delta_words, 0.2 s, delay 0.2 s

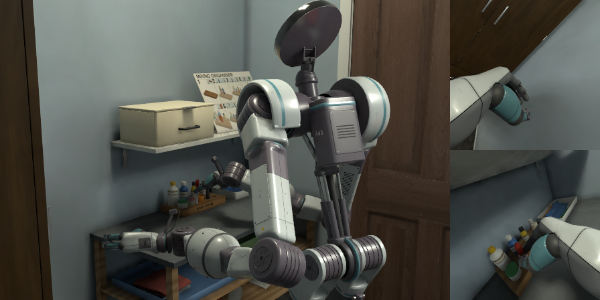R -116 599 2199, -79 57 23, 27 -1 96, 0, tips 23 43 153, 25 70 155, 8 56 79. L -380 620 1647, -77 18 62, 64 8 77, 22, tips 21 -37 154, 30 -80 155, 6 -79 155. Base. Camera 718, 0 19 98, 100 0 0

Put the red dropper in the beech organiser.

R right 50 down 2 away 63 cw 9t503510497i501490497m500500500 L right 0 tipaway 0 open 1t500500500i500500500m500501500 B500500500
